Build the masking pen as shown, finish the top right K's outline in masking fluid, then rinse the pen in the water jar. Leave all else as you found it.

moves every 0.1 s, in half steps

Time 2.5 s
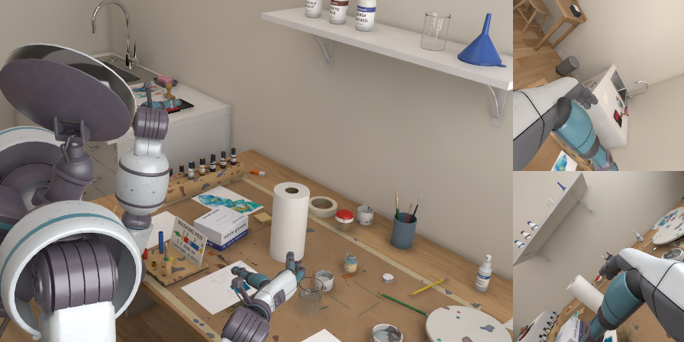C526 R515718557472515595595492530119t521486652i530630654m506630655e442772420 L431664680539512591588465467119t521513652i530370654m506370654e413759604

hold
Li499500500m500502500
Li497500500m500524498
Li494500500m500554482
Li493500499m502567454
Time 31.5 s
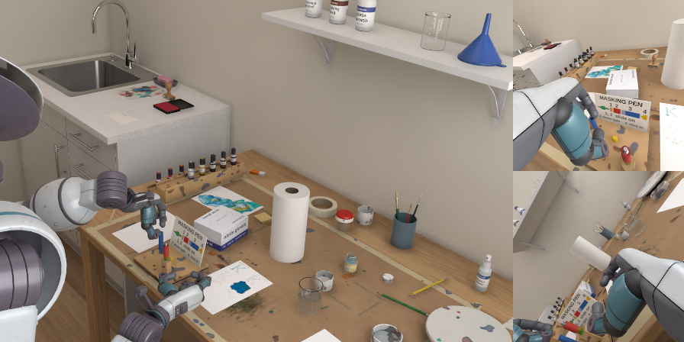C526 R460749589484504599599506516021t524529633i525587635m508555593e386777436 L439743632529596501484506401013t524465633i526418635m509446593e313739624

L497500549508506535500
L497508549510506535500
L496516545509506533500
L498528530506504521500
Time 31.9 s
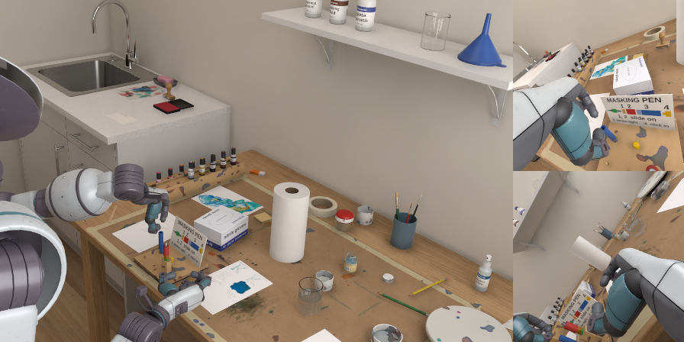C526 R461749589484504599599506516021t524529633i525587635m508555593e386777436 L437746642505600507478508403013t524465633i526418635m509446593e320733631

L500534515503502510500
L499524504e496500499
Le497496503
hold
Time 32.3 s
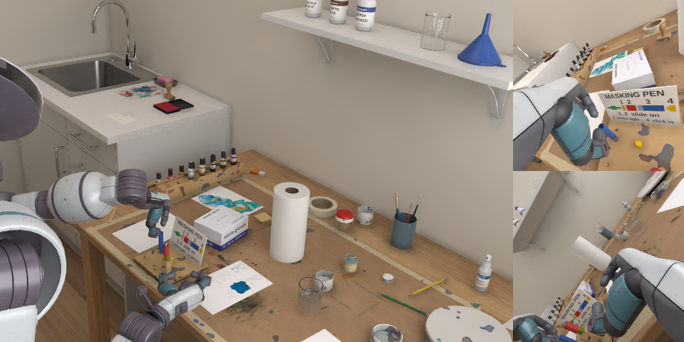C526 R460749589484504599599506516021t524529633i525587635m508555593e386777436 L437750643503600507477508403013t524465633i526418635m509446593e320732631

hold
L502510499
L502522499
L502526499
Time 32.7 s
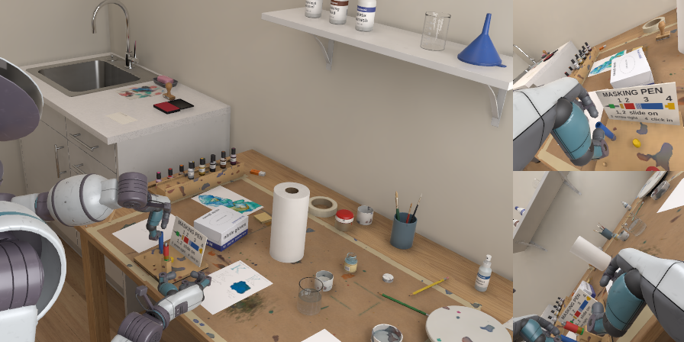C526 R460749589484504599599506516021t524529633i525587635m508555593e386777436 L437753643503600507477508403013t524465633i526418635m509446593e320733630

L500524500
L500520500
L500516500
L500508500
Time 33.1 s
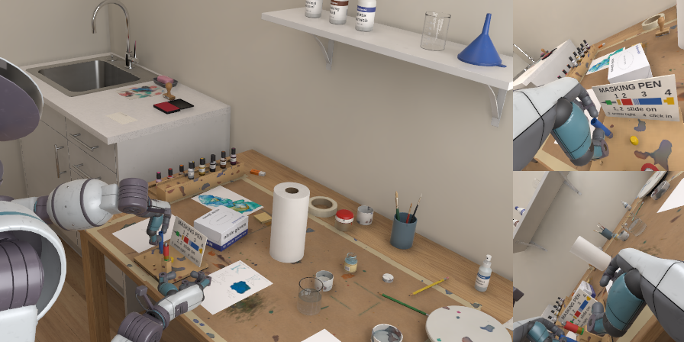C526 R460749589484504599599506516021t524529633i525587635m508555593e386777436 L437757643503600507477508403013t524465633i526418635m509446593e319735629

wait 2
Lt500497500i500503500
Lt499496500i500505500
Lt500496500
Li501505500
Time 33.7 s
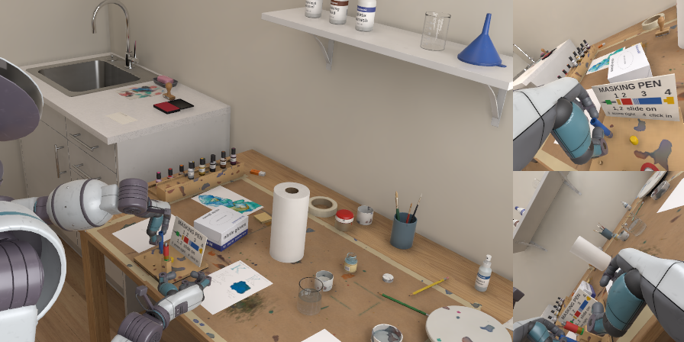C526 R460749589484504599599506516021t524529633i525587635m508555593e386777436 L437757643503600507477508403007t524462633i526422635m509446593e319735629

Lt500498500i500505500
Li501505500
Lt500497500i501505500
Lt500496500i501505500
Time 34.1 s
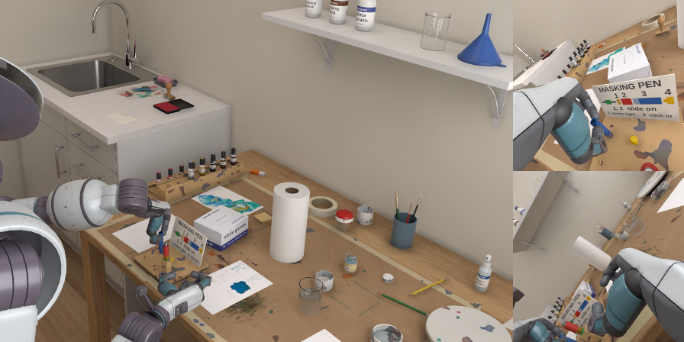C526 R460749589484504599599506516021t524529633i525587635m508555593e386777436 L437757643503600507477508403003t524460633i527428636m509446593e319735629

Lt500500499i500501499
Lt500498498i500502498m500500498
Lt501496497i501504497m500501496
hold
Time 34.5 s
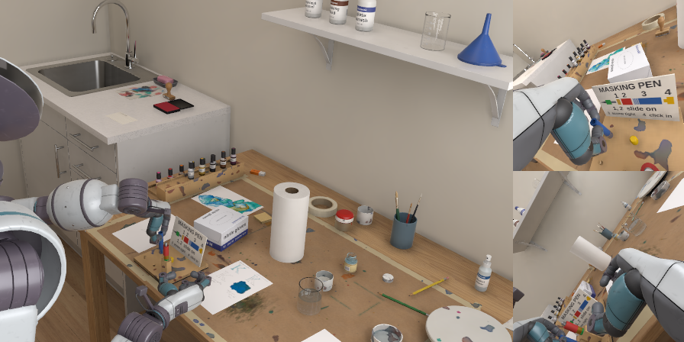C526 R460749589484504599599506516021t524529633i525587635m508555593e386777436 L437757643503600507477508403001t524459633i527429635m509446591e319735629

L500494500t501494498i501505498m500500496
L500482500m500500496
L500470500m500500496
L501462498m500500496e511486511
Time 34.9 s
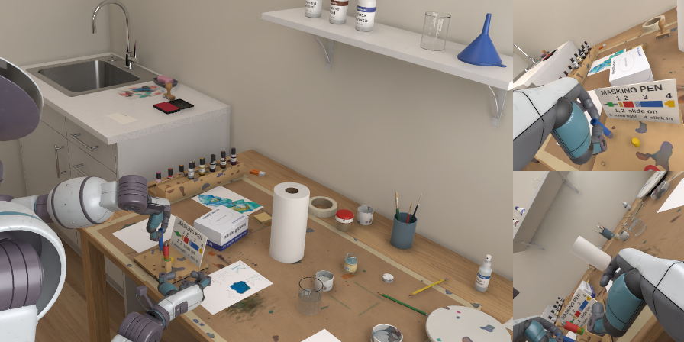C526 R460749589484503599599506516021t524529633i525587635m508555593e386777436 L437753643503600508477508403000t525458632i527429635m509446586e319734630

L502446493m500500496e521482515
L503424489e532478516
L504418484m500500496e537480514
L505434480e537484513
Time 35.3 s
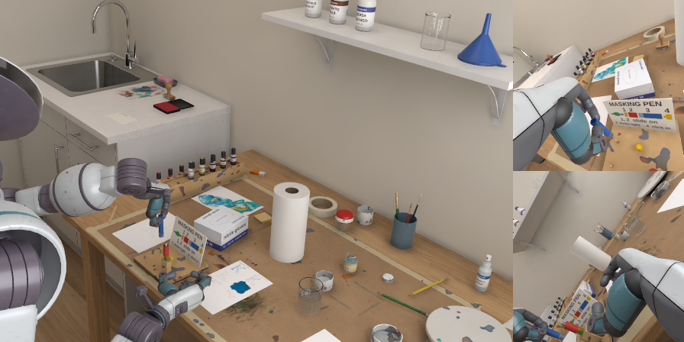C526 R460749589484503599599506516021t524529633i525587635m508555593e386777436 L438739641503600508477508403001t524458632i527429635m509446582e325730633

L507450479e533482514
L507454479m500498499e523442537
L510460468e515398562
L512470455e518380565
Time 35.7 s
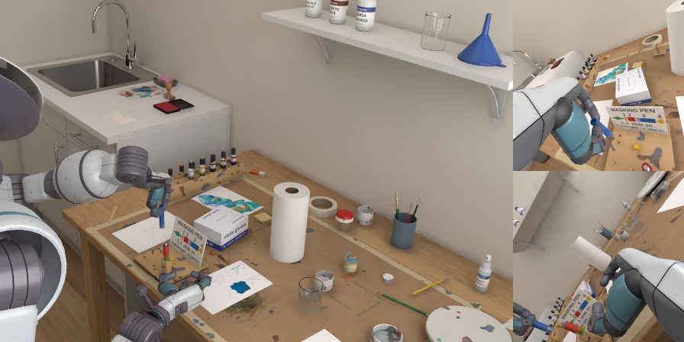C526 R461749589484503599599506516021t524529633i525587635m508555593e386777436 L439729637503600508477509403001t524458632i527429635m509445579e330717641

L513478444e529384552
L518488433e542394540
L519500426e553410527
L516512439e547440514
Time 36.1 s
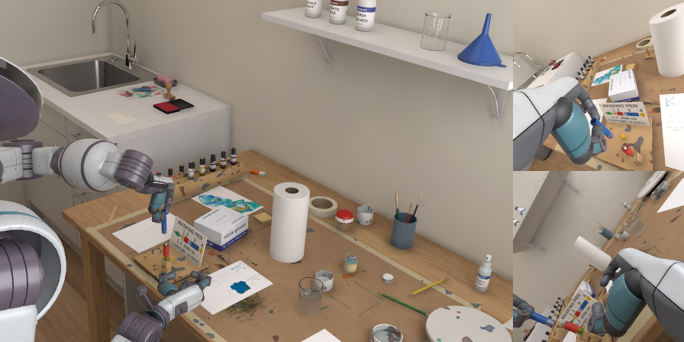C526 R460749589484503599599506516021t524529633i525587635m508555593e386777436 L443726621503600509477509403001t524458632i527429635m509444579e339695650

L511516457e535466505
L506512478e519486501
hold
hold
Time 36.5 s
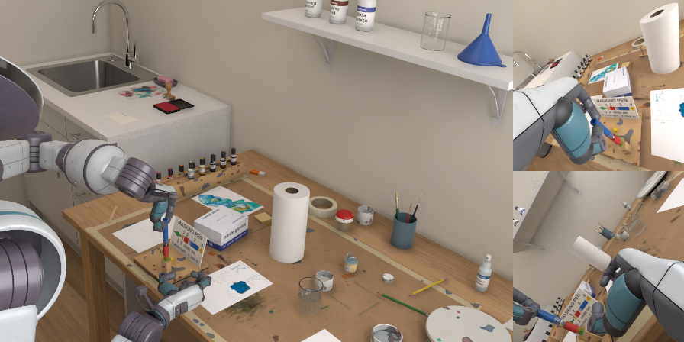C526 R460749589484503599599506516021t524529633i525587635m508555593e386777436 L445728615503600508477508403001t524458632i527429635m509444579e344691651

hold
L501502502e497492503
L499504504498500501500e495484505
L499504504e495482505
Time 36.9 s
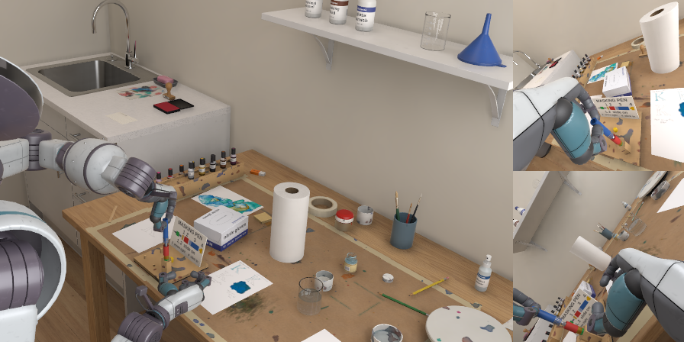C526 R460749589484503599599506516021t524529633i525587635m508555593e386777436 L445728616503600507477508403001t524458632i527429635m509444579e343689651

L501506502e499482504
L500506500e499480504
L500506500e499482504
L500504500e501482504
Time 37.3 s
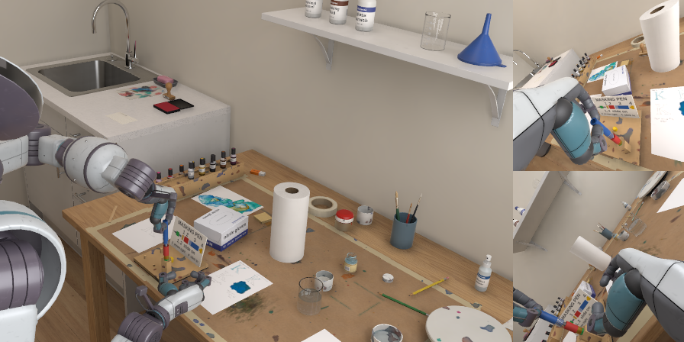C526 R460749589484503599599506516021t524529633i525587635m508555593e386776436 L445730616503600507477507403001t524458632i527429635m509444579e343685652

L500504500e501484504
L500502500e501490502
Le499494502
hold
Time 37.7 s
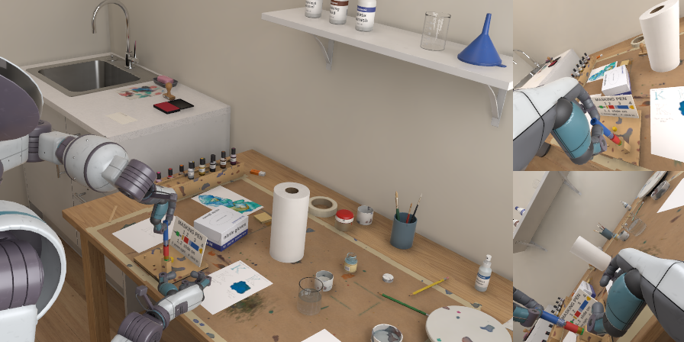C526 R460749589484503599599506516021t524529633i525587635m508555593e386777436 L445730616503600507477507403001t524458632i527429635m509444579e343683653

hold
L500502500i501506497e502496499
L500506500500504500500t501492497i501509496e499482502
L501504502500524500500e472464510
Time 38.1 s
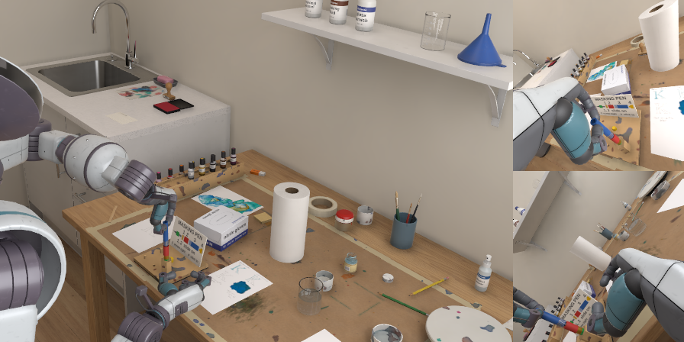C526 R461749589484503599599506516021t524529633i525587635m508555593e386777436 L445731616503600507476507403001t524458632i527429635m509444579e343681653

L502502501500548500500t501491497i502509496
L501502502498574501500
L502502501498594499500
L502502501497598497500
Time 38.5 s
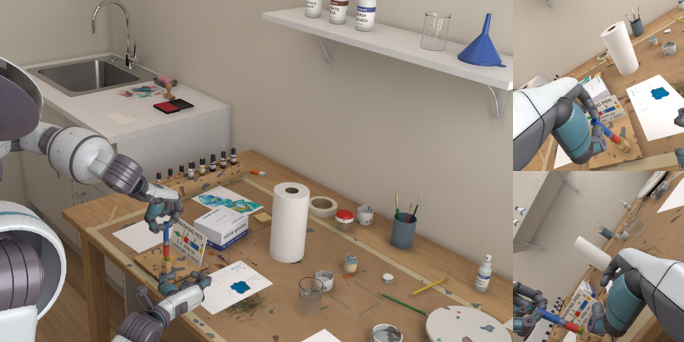C526 R460749589484503599599506516021t524529633i525587635m508555593e386777436 L446731616504600505432507427001t525458633i528429635m509444579e325675655

L502502501497594497500
L502502501498584499500e424476494
L504502499498574499500
L504502501498570499500
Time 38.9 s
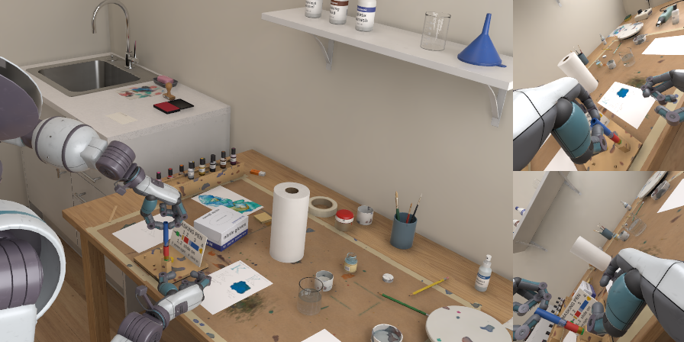C526 R460749589484503599599506516021t524529633i525587635m508555593e386776436 L446731616506600502403506475001t525458633i528429635m509444579e310670654

L502502501496566499500e484480500
L502502499496562499500
L504502499498562499500
L504502499498562499500
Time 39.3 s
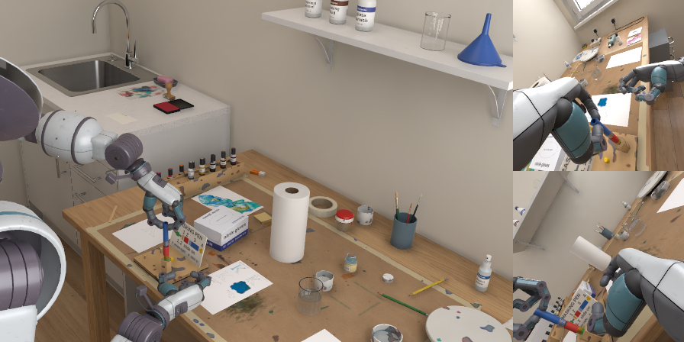C526 R460749589484503599599506516021t524529633i525587635m508555593e386777436 L447731616506600498405507529001t525458633i528429635m509444579e309667654

L504502499498562501500e535496505
L503502497498564501500
L503502497498568501500
L501502498498578501500e571522503
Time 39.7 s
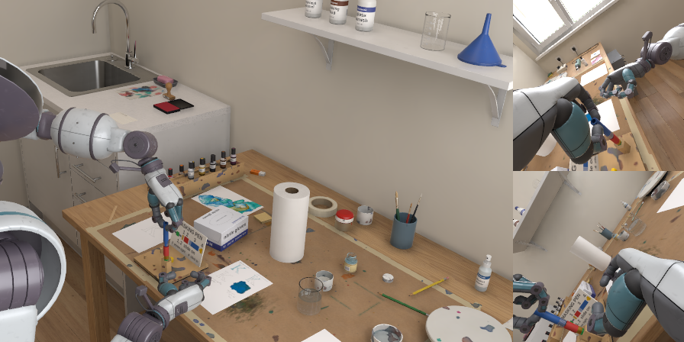C526 R460749589484504599599506516021t524529633i525587635m508555593e386777436 L447731615505600495429507570001t525458633i528429635m509444579e317669655

L501502496499590502500
L503502495499598502500e607516497
L502502493499602502500
L500502494501604502500e623502486
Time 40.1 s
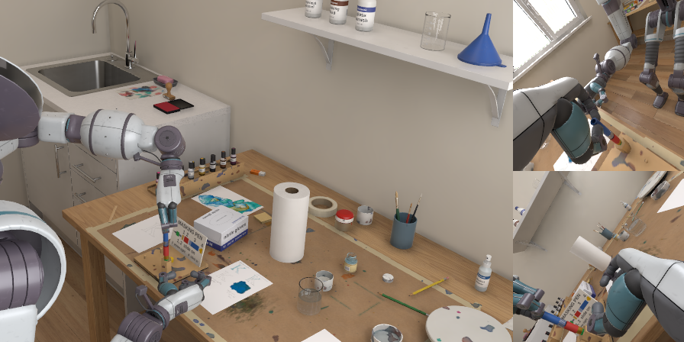C526 R460749589484504599599506516021t524529633i525587635m508555593e386777436 L447731614501600492491508599001t525458633i528429635m509444579e338673655

L498502494501606504500
L499502496503606503500e612494477
L499502496503604503500e604462477
L497502497503604503500e597414477
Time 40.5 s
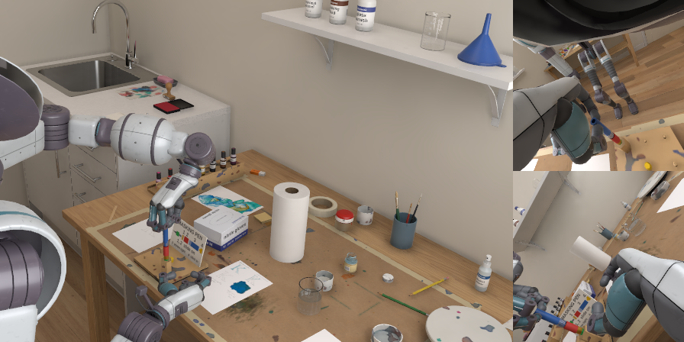C526 R460749589484504599599506516021t524529633i525587635m508555593e386777436 L446731614496600495564507577001t525458633i528429635m509444579e361669651

L497502497503604503500e591378470
L498500499502590501500e572382469
L496500501501568502500e551412473
L496502501501540504500e532450481
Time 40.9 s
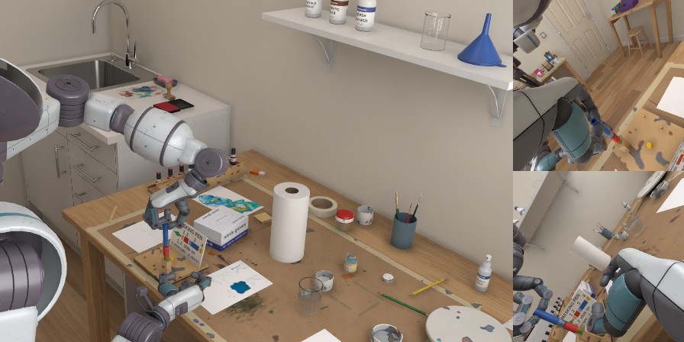C526 R461750588484503599599506516021t524529633i525587635m508555593e386777436 L445731613494600499596506527001t525458633i528429635m509444579e375647645

L498500501502516501500
hold
L500502500
Lt501493498i501508496
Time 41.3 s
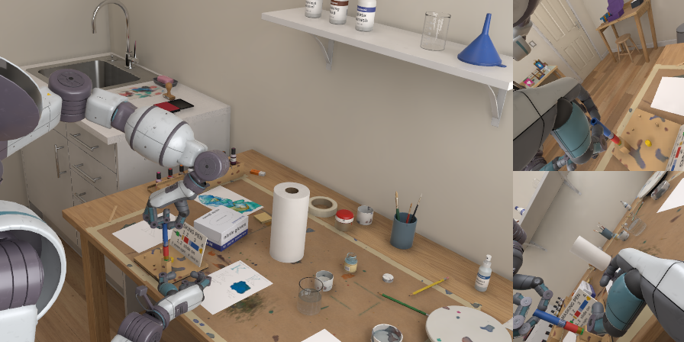C526 R460749589484504599599506516021t524529633i525587635m508555593e386777436 L445731614493600500599507516001t525458633i528429635m509444579e377644644

Lt500497499i500504498
Lt500501500i500499500
hold
Lt500501500
L500502500500482500500t500501500i500499500
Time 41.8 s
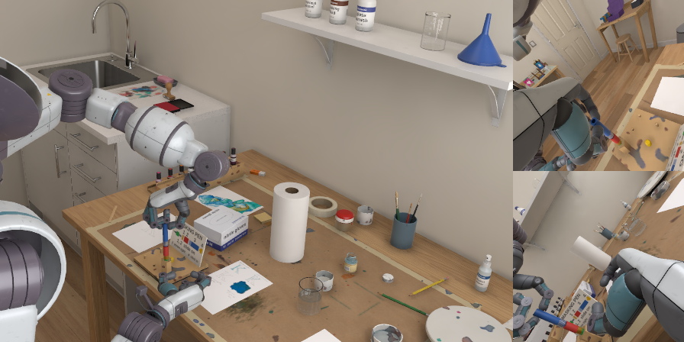C526 R460749589484503599599506516021t524529633i525587635m508555593e386777436 L445731614493600500598507517003t525460633i528428635m509444579e377644644

L502500499500456500500t500502500i500498500e484510509
L502500501498430501500t500504500i500496500e471512514
L504500501498410499500
L505500503499398498500t500501500i499497500m500501503e427512529
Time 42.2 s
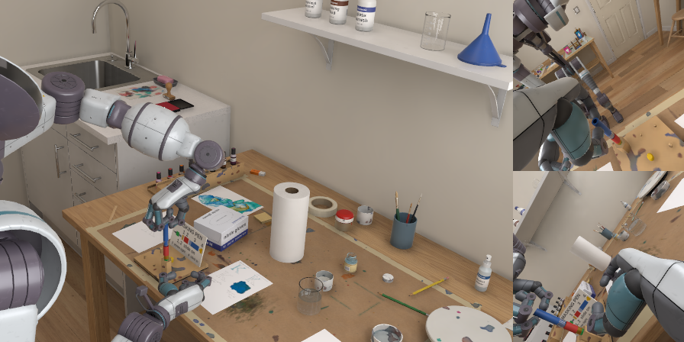C526 R461749589484503599599506516021t524529633i525587635m508555593e386776436 L446731613494600497580507560008t525463633i528424635m509444579e370647647

L503500503499396498500t500499500m500502508
L503498503498396499500t500498500i499499500m500502509e402506529
L501500504498396499500m500501509e391498526
L501498504498396499500m500500506
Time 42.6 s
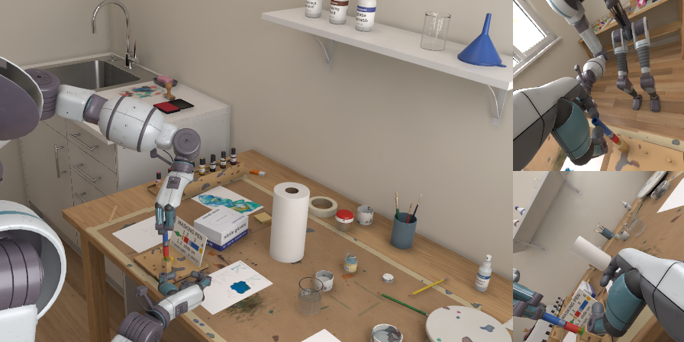C526 R461749589484503599599506516021t524529633i525587635m508555593e386776436 L447732614497600494505506600006t525462633i527423635m509446590e351648653

L501500504497396497500e380494517
L499498504499396496500
L499496504499400496500m500499501e395466503
Re495500504 L499496502499414496500
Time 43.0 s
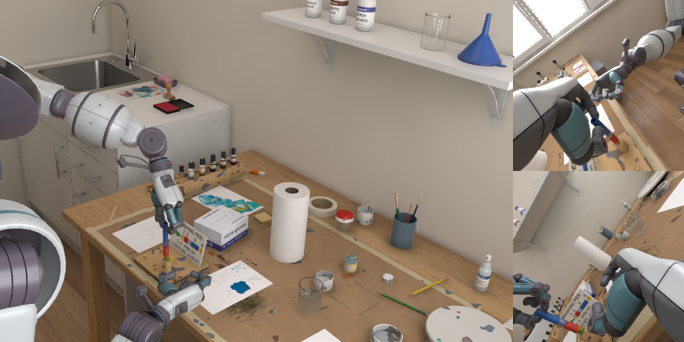C526 R460749589484503599599506516021t524529633i525587635m508555593e386776436 L447731615502600494436506576006t525461633i527423635m509446592e329643655

L500496500499430496500e450450491
L498504501499440498500
L502496501501446498500e495412481
L499500498501458498500
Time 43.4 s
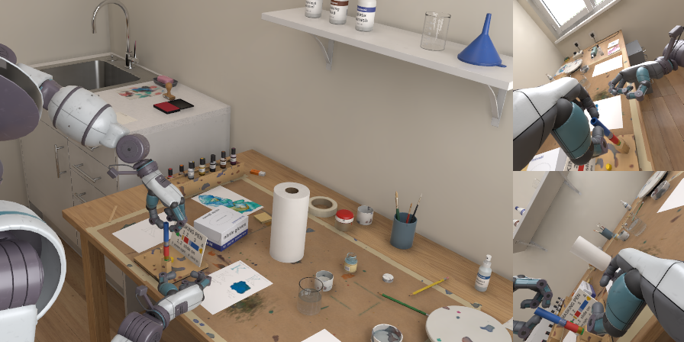C526 R460749589484503599599506516021t524529633i525587635m508555593e385777436 L447732616505600496409507542007t525461633i527423635m509445593e323630652

L499498498501472498500
L498500501502478499500e526428476
L497502503502478499500e518450483
L499500502500478500500e504478493
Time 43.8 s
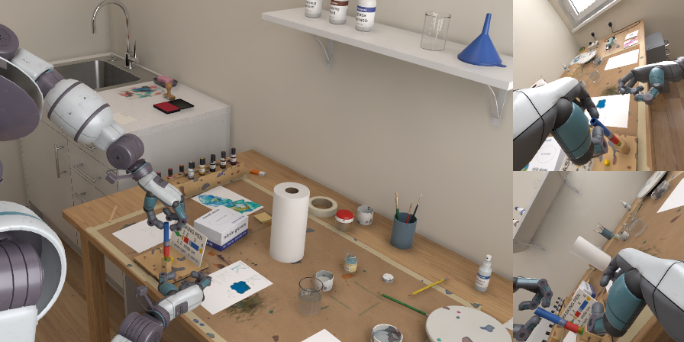C526 R461749589484503599599506516021t524529633i525587635m508555593e385777436 L447732616507600497404507527007t525461633i527423635m509445593e327616648

L498500501500478500500e496500499
L500500500500478500500
L500500500500476500500
L499498502500474500500e460568522
